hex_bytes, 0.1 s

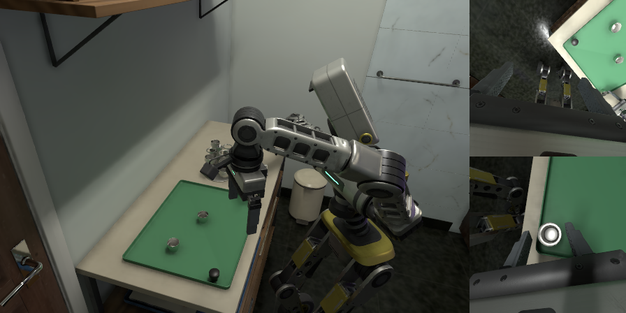R 118 811 1047, 4 86 -52, -100 0 -7, 57. L 38 467 540, 0 100 0, -33 0 95, 110. Base. Camera 869, 2 52 86, 100 -5 0

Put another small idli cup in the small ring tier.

7EA7FD8288008008007BB800800800800800800000800800800
